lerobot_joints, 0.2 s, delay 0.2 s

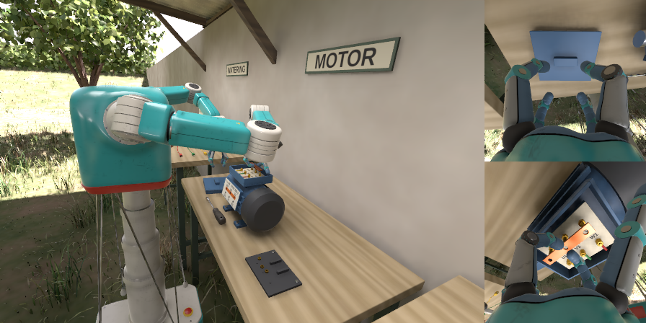R joints 76 33 -61 93 -99 98 69, 460 -88 977, 0 1 -100, -100 -6 0, 11, tips 0 -12 111, 99 0 106, 0 12 111, -99 0 106. L joints 86 59 -98 119 -96 65 27, 383 214 895, 1 0 -100, 63 -78 1, 64, tips 0 38 123, 38 0 123, 0 -39 123, -38 0 123. Torso joints 468. Base. Camera 81 -885 1291, 35 88 -32, 93 -36 5
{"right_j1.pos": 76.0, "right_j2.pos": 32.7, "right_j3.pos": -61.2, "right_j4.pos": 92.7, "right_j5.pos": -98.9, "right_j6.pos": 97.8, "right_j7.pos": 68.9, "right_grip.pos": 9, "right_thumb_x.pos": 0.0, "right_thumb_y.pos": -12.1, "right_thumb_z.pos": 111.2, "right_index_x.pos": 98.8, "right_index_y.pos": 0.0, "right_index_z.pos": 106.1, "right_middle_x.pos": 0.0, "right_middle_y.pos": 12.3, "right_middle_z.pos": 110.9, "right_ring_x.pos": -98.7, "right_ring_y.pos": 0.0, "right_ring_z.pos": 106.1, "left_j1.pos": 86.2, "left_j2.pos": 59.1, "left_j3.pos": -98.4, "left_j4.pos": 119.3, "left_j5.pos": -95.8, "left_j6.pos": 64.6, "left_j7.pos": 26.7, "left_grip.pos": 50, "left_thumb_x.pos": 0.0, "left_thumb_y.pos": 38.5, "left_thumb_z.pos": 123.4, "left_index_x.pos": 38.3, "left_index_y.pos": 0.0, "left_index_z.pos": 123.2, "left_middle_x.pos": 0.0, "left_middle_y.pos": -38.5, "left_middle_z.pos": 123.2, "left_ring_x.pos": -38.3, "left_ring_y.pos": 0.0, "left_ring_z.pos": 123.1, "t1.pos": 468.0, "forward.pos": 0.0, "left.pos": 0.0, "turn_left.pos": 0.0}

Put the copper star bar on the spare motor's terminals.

{"right_j1.pos": 75.4, "right_j2.pos": 32.3, "right_j3.pos": -61.9, "right_j4.pos": 92.1, "right_j5.pos": -99.7, "right_j6.pos": 97.1, "right_j7.pos": 68.7, "right_grip.pos": 0, "right_thumb_x.pos": 0.0, "right_thumb_y.pos": -7.1, "right_thumb_z.pos": 107.8, "right_index_x.pos": 100.2, "right_index_y.pos": 0.0, "right_index_z.pos": 104.5, "right_middle_x.pos": 0.0, "right_middle_y.pos": 5.1, "right_middle_z.pos": 106.4, "right_ring_x.pos": -100.2, "right_ring_y.pos": 0.0, "right_ring_z.pos": 104.5, "left_j1.pos": 86.2, "left_j2.pos": 59.1, "left_j3.pos": -98.4, "left_j4.pos": 119.3, "left_j5.pos": -95.8, "left_j6.pos": 64.6, "left_j7.pos": 26.7, "left_grip.pos": 50, "left_thumb_x.pos": 0.0, "left_thumb_y.pos": 38.3, "left_thumb_z.pos": 123.6, "left_index_x.pos": 38.9, "left_index_y.pos": 0.0, "left_index_z.pos": 123.5, "left_middle_x.pos": 0.0, "left_middle_y.pos": -38.9, "left_middle_z.pos": 123.6, "left_ring_x.pos": -38.9, "left_ring_y.pos": 0.0, "left_ring_z.pos": 123.5, "t1.pos": 468.0, "forward.pos": 0.0, "left.pos": 0.0, "turn_left.pos": 0.0}
